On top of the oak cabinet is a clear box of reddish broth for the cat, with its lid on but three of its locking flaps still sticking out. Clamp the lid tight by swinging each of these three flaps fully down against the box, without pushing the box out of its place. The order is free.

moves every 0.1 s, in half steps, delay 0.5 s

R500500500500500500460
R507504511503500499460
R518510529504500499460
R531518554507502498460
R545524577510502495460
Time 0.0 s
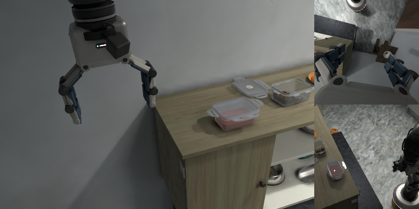C531 R474562353500600500404500473120e533475300

R552528588513502493460
R553530590513502493460
R552532588513502493460
R552534588514502494460
R552536588514500494460
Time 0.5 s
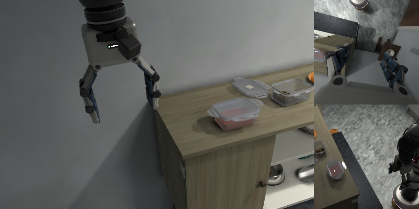C531 R479565361501600504403502474094e534476303

R551536585514500494460
R550538587514502494460
R550540587514502496466
R551542585514502494500
R549544583514502494500
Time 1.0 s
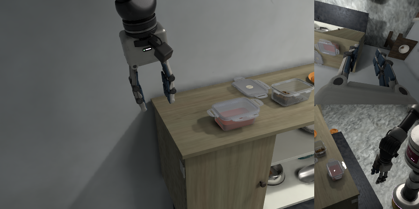C531 R493573385507599515403511476048e535482313

R547546582514502494500
R547550582514502494500
R547554582514502494500
R544556579514500496500
R545562577514500494500
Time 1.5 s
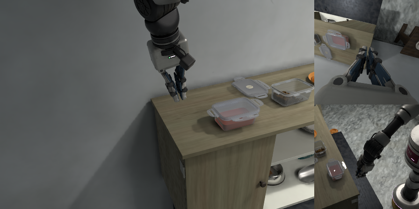C531 R507584408513596526404518480003e537491324

R544564575514502494500
R538562566514502496500
R531558554512502495500
R523544541509500497500
R514534528507500498500
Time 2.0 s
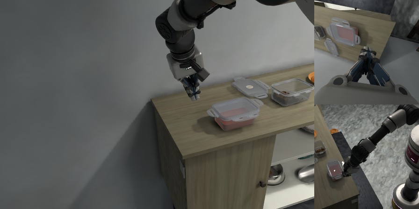C531 R520598430518591537405525483000e540506336

R509520518505500497500
R502510507
R499500502502500501500
hold
hold
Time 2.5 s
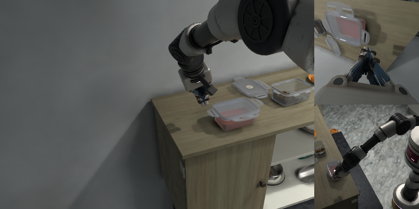C531 R529614445522587545406531487000e542526345

R501506492
R505512478500502500500
R505524477500504500500
R506538489
R506546500
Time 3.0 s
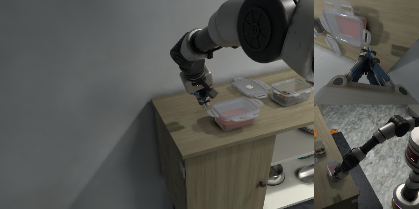C531 R529615446522586546406531488000e542528346

R509544505
R514534502
R516522503
R515512505
R513508504
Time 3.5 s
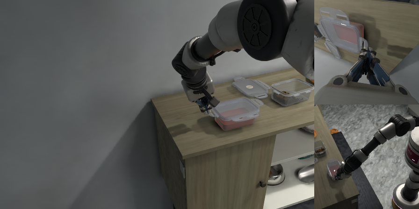C531 R530621442523586546406531490000e542527345

hold
R504500499
hold
hold
R497496501
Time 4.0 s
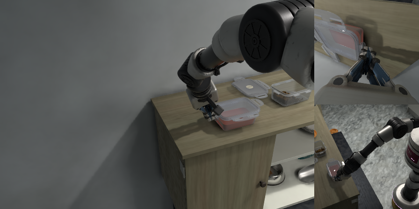C531 R534628443523586546406531489000e543532347

R488480498
R482460490
R505446472491496508500
R536444453483494514500
R566454445478494516500
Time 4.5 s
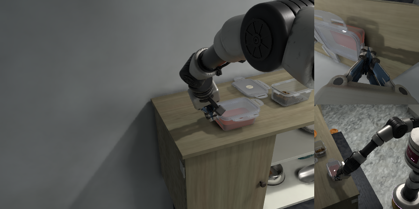C531 R535628443523586546406531489000e544532347

R576472444478494518500
R581490448477492520500
R587504450476492517500
R590520461476494517500
R582532472478494516500
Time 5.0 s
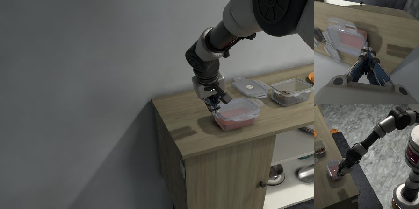C531 R538617436516590540404524485000e547518345

R552544487486496510500
R517548499
R498546506
R495538509500500500500
R498528514
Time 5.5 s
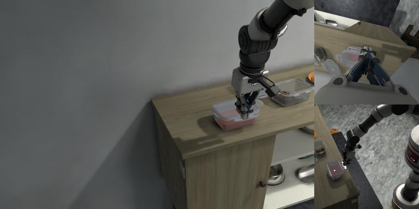C531 R560617424499598521403504476000e565506343

R497518516
R495510515
R494504513
hold
hold
